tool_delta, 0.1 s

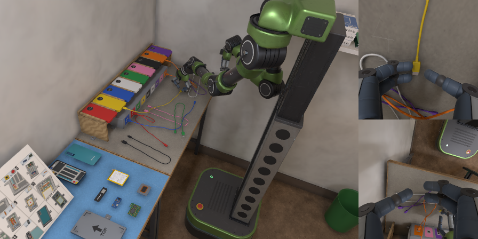R 363 921 1502, -7 100 4, -4 3 -100, 18, tips 0 -18 130, 12 17 131, -12 17 131. L 106 1046 1416, 0 100 8, -89 -3 45, 19, tips 0 18 129, 12 -17 131, -12 -17 131. Base. Camera 1063, 6 68 73, 100 -9 0

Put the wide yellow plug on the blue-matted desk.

R500500500t500500500i500501500m500500500 L501499500500500501499t500500500i500500500m500500500 B500500500
